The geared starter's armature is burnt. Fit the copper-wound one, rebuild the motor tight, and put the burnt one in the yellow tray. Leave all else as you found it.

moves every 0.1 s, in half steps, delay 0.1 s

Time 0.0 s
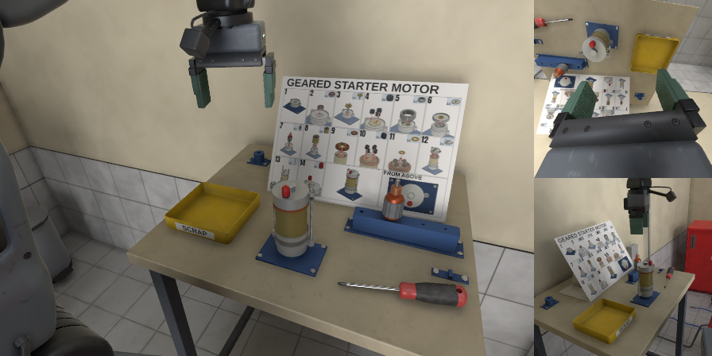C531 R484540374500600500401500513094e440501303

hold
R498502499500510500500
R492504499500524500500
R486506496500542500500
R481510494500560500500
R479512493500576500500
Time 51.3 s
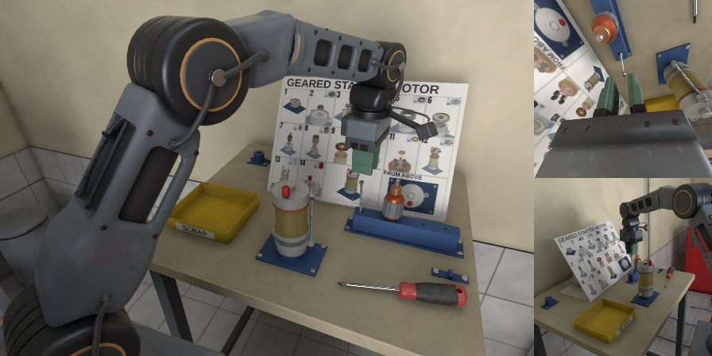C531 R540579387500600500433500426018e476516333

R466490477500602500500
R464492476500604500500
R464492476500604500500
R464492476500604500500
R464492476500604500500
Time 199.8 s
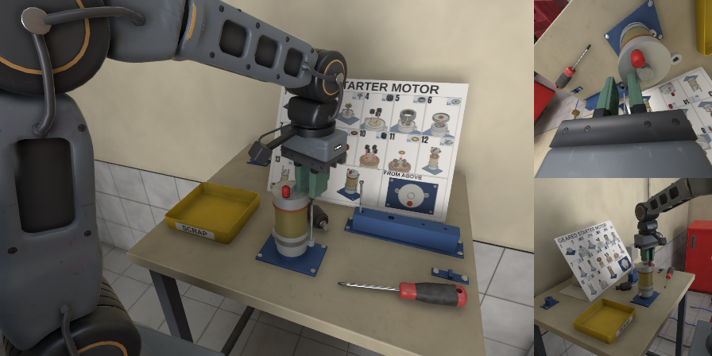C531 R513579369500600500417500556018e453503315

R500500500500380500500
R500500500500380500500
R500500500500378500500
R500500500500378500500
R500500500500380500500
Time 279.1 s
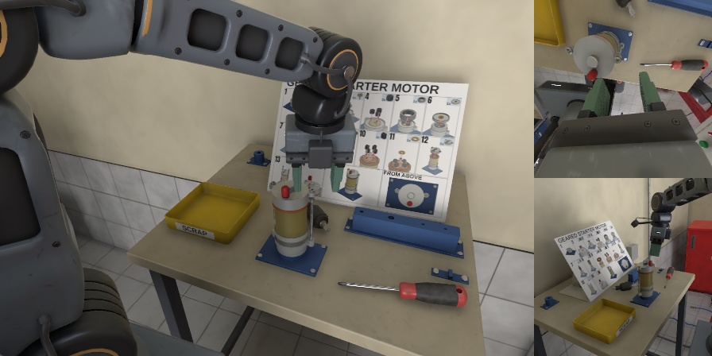C531 R518573360497598521600502506048e449502308

R584538466533426505500
R582538465530426511500
R582538465531424515500
R581538463528424521500
R578538459524426521500
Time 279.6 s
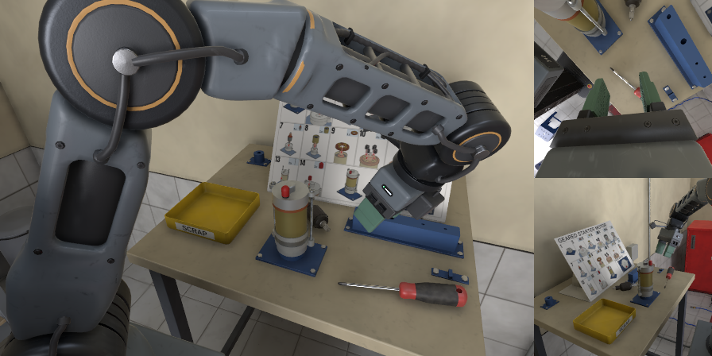C531 R541583350464586537573501568048e481513313

R573538461518430523500
R569536464516436524500
R556550470510446522500
R541566476506460516500
R523568488502476510500
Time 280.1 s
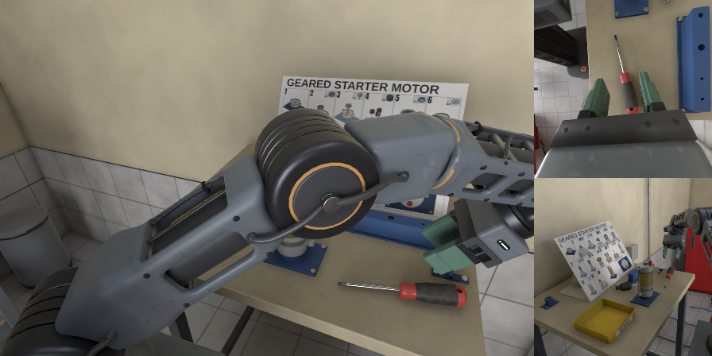C531 R558596341433572520528500596048e509544316

R510556496500488504500
R503534499
hold
hold
hold
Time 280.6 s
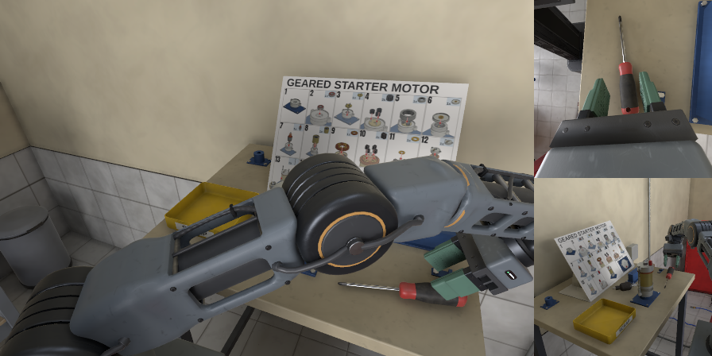C531 R559604340431570516523500597048e512551317

hold
R497514503
R493530506
R491540505500502500500
R492540503
R493532501
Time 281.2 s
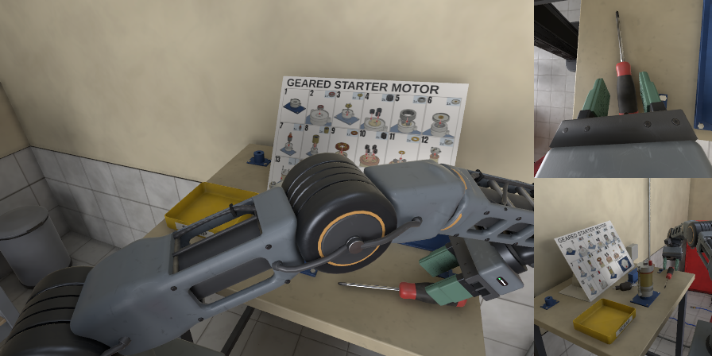C531 R558610341431570517524500597048e513551317

R497524501
R500512500
hold
hold
R500500500500500500460
R500500500500500500460
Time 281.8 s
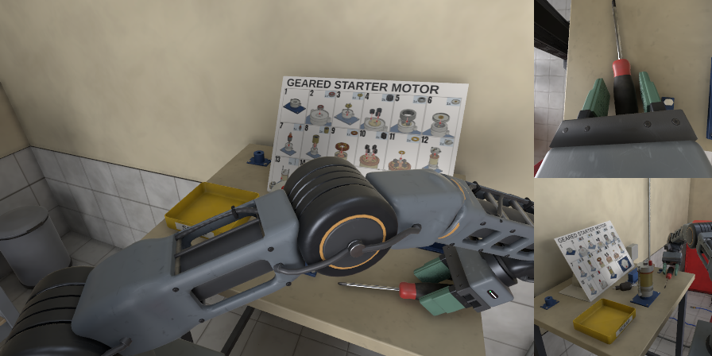C531 R557614342431570517524500597048e513552317

R500500500500500500460
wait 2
R500500500500500500460
R500500500500500500463
hold
R500496500
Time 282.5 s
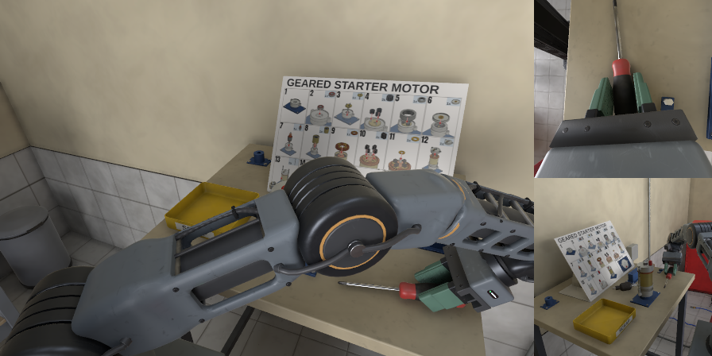C531 R557614341431570517524500597033e513552317

R500480500
R499456502
R497432501
R495416502499498497500
R487408505497496492500
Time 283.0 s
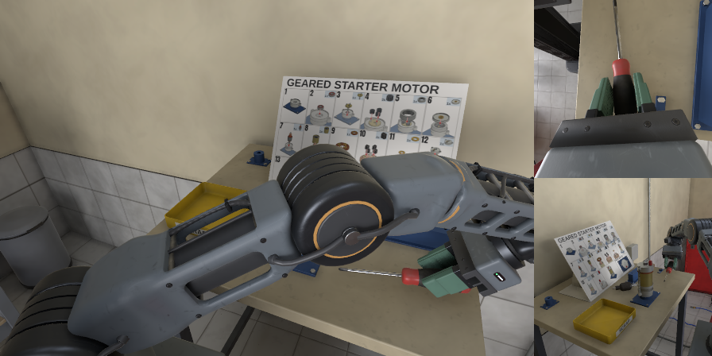C531 R557601342432571516523500597033e510546317

R478408510495490485500
R464416518496484474500
R454424522496480468500
R446430525496478464500
R444434529497476460500
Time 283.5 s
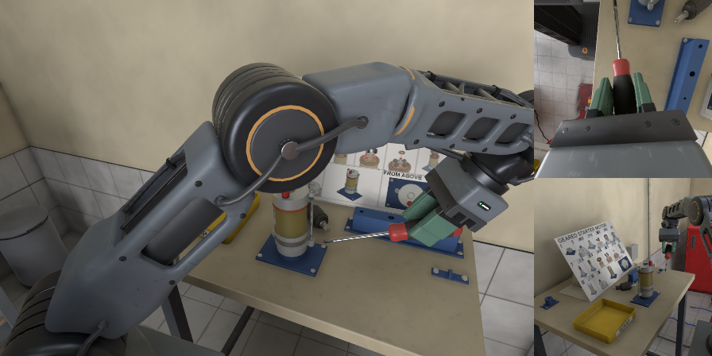C531 R547580347450586505509500600033e492522319

R444434530498474458500
R444434530500474459500
R446434531502474460500
R445432533505476458500
R443432532508476460500
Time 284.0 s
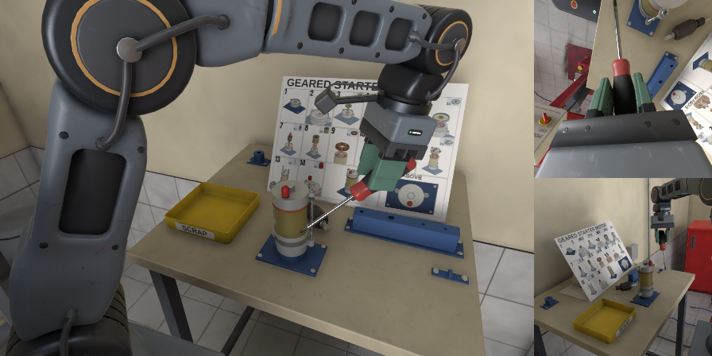C531 R532562355487599498485500599033e464505316

R442432534510474461500
R444432535510474461500
R444430535513476460500
R444430535515476461500
R443430537516474461500
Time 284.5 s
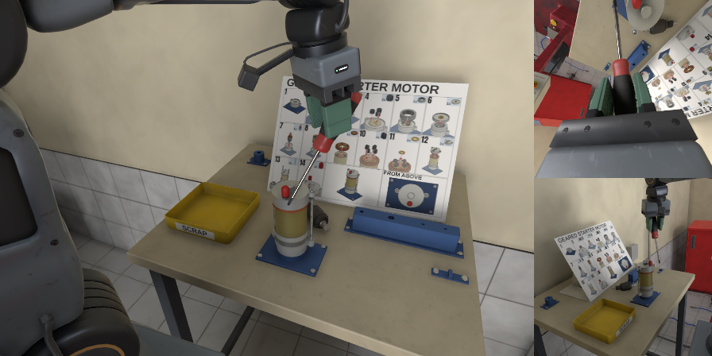C531 R516543364524597510462500593033e441501303

R442430539519474465500
R441430538521474465500
R438446539524474464500
R438468539524474464500
R456512527517482475500
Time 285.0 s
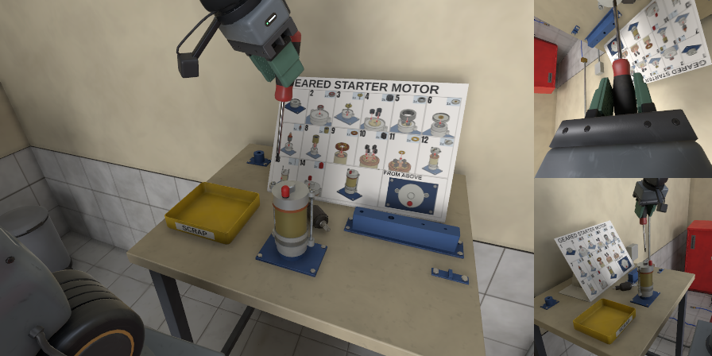C531 R500528375549579536441500581033e429503286

R479552515510490487500
R493560506
R497540501
R500518500
hold
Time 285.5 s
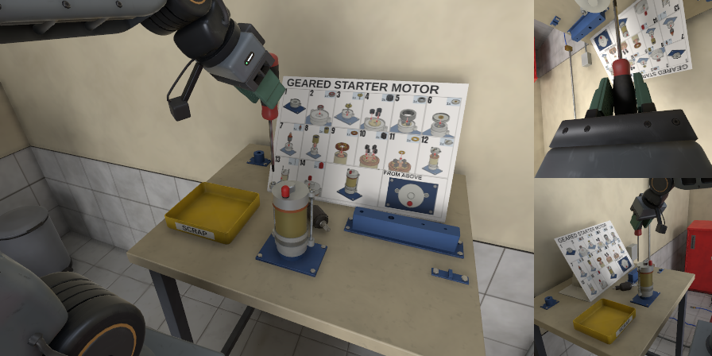C531 R497539377552574542437500578033e428505282

hold
R500500500
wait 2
R498510499497500501500
R498518499
R500520500497500501500
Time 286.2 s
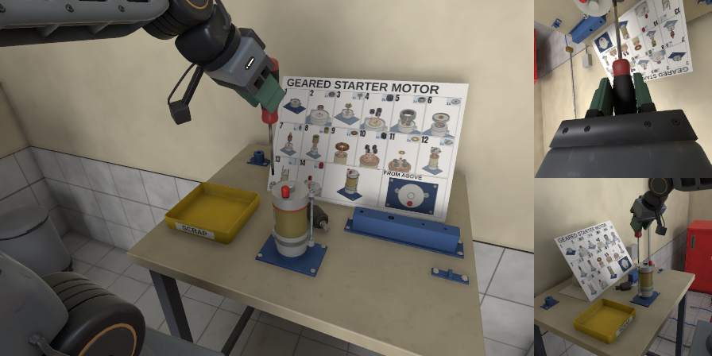C531 R496541376552575541437500578033e428505282

R500514500
R500512500
R499512497
hold
hold
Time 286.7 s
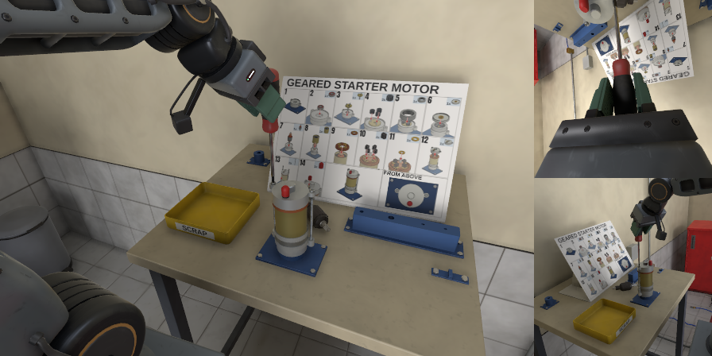C531 R496544376552575541438501578033e428505282

hold
R499506502497516501500
R499506502497530501500
R501504503499536502500
R502504501501538503500
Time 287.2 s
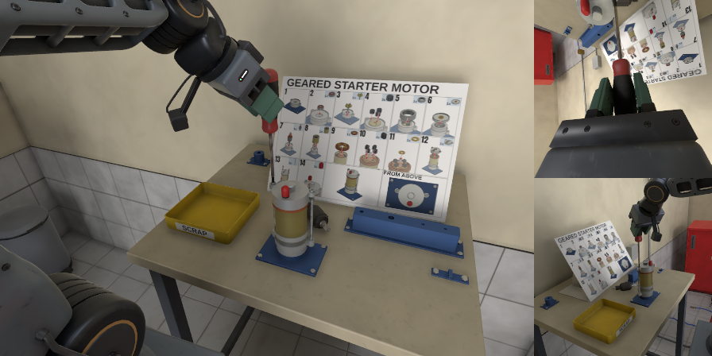C531 R496544376558575531452501588033e432504284

R500504500500540500500
R499502502500540500500
R502502501500540500500
R502502501502540501500
R502502501502540501500
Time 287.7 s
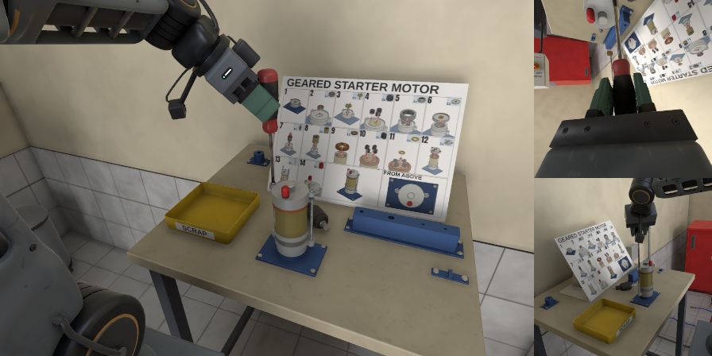C531 R496544377565575509485502599033e437502292

R502502501502540501500
R501502503500540500500
R499502502503540499500
R500502500503540499500
R502502501503540499500
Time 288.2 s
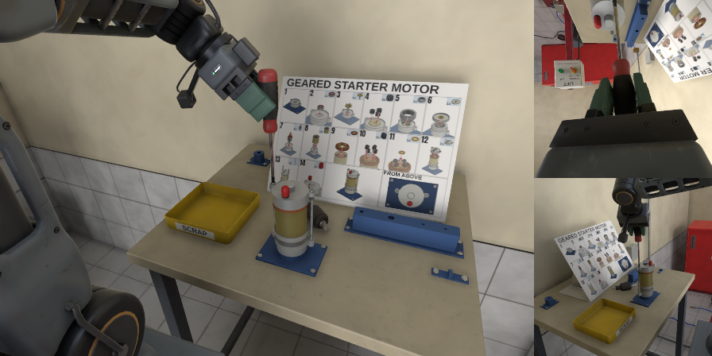C531 R496544377564575486519502598033e440501302

R502502501502542501500
R502502501503542499500
R502502501503542499500
R501502503501538498500
R502502501501526498500
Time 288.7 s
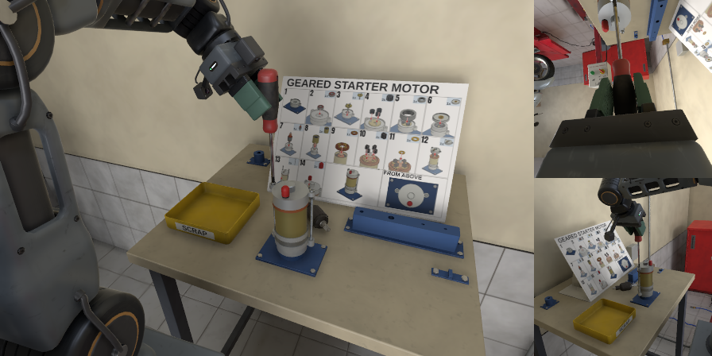C531 R496544377556575465550503586033e444502313

hold
hold
hold
R502502501503494499500
R502498501503484499500
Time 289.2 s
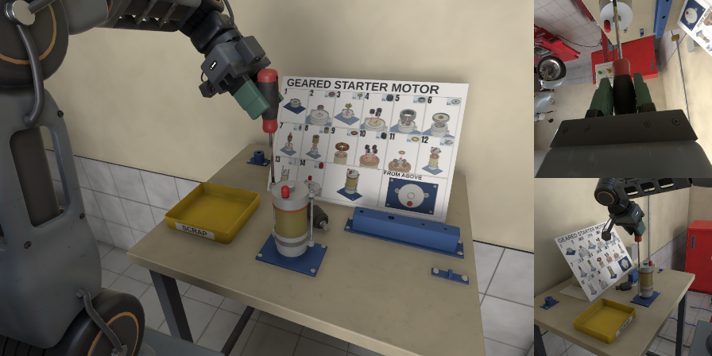C531 R496544377555575464552503586033e444502314

R502488501503490499500
R503478499501500498500
R514470493500498500500
R530468485500486500500
R549472477500466500500
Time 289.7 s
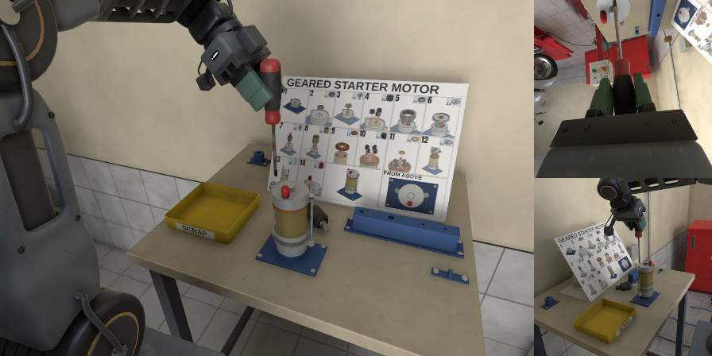C531 R500539375558576470544502590033e443501310

R557482472500450500500
R556488471500446500500
R547494476501452498500
R530508485501468498500
R515520491500484500500
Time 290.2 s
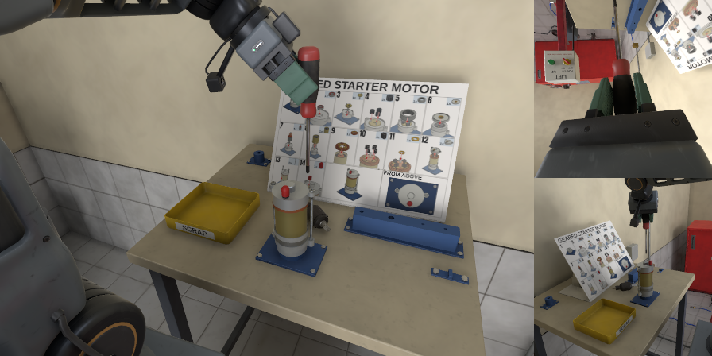C531 R513537369566575496505501600033e437501298

R505518498
hold
hold
hold
R498510499
R498520499
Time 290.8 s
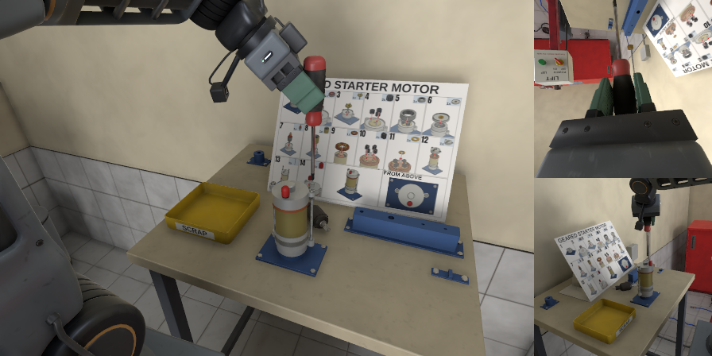C531 R513539369565576497503501600033e437501297

R498522499
R498516499
R500514500
R500512500
R500508500
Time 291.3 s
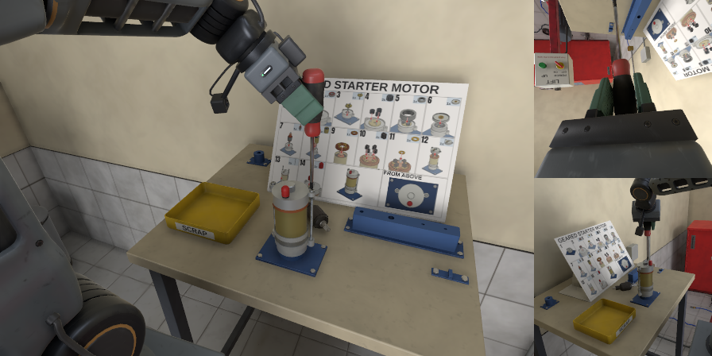C531 R513544369566575497503501600033e437501297

hold
hold
R502504501499514502500
R502504501501530503500
R501504503499538502500
